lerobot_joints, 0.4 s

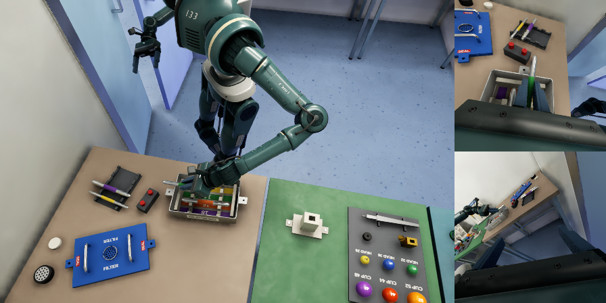R joints -48 43 15 135 101 -40 135, 282 -185 993, 49 79 -36, 69 -61 -39, 110. L joints -48 56 28 111 -77 41 -60, 354 394 935, 60 -48 -64, -63 -78 -1, 12. Torso joints 496. Base. Camera 416 882 1840, -24 -50 -83, -88 47 -3
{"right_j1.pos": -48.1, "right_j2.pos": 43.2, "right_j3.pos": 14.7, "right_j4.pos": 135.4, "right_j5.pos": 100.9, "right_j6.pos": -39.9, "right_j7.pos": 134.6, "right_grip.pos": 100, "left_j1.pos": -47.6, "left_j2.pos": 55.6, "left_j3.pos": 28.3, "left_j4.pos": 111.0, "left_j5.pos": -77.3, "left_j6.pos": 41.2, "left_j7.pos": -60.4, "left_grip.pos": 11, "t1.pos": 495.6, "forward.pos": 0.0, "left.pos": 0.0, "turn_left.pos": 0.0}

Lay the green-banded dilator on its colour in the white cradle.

{"right_j1.pos": -48.1, "right_j2.pos": 43.3, "right_j3.pos": 14.7, "right_j4.pos": 135.4, "right_j5.pos": 100.8, "right_j6.pos": -39.9, "right_j7.pos": 134.8, "right_grip.pos": 100, "left_j1.pos": -52.6, "left_j2.pos": 43.9, "left_j3.pos": 39.9, "left_j4.pos": 110.3, "left_j5.pos": -76.3, "left_j6.pos": 51.7, "left_j7.pos": -67.2, "left_grip.pos": 0, "t1.pos": 495.6, "forward.pos": 0.0, "left.pos": -0.2, "turn_left.pos": 0.0}
